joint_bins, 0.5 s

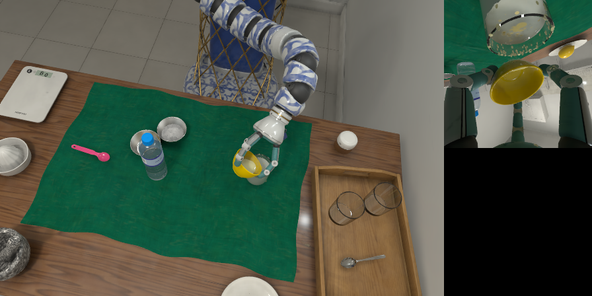R joints -18 16 -24 16 -83 -30 8, 853 158 133, 73 -38 -56, 68 43 60, 78, tips 0 -46 148, 41 23 149, -41 24 149. Torso joints 429. Camera 1280 133 986, -47 -6 -88, -20 98 5

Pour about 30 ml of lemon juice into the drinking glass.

165 132 117 132 189 118 120 114 128 128 128 128 128 128 128 128 128 128
